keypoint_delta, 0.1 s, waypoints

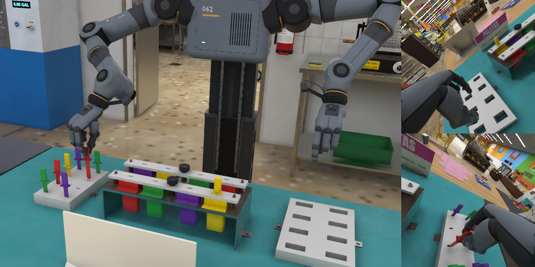R -323 491 1134, -1 100 -1, -70 -1 -71, 0, tips 16 36 123, 24 54 125, 6 44 68, -13 40 60. L 338 426 1024, 0 100 -1, 32 1 95, 26, tips 17 -17 123, 26 -76 125, 6 -43 74, -13 -40 67. Base. Camera 622, 1 35 94, 100 -4 0

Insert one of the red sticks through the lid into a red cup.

R519430489505500505499500499t502508498i499492497m500500497r500501497 L500499500499501496501501505t500500500i499500500m500500499r500500500 B500500500
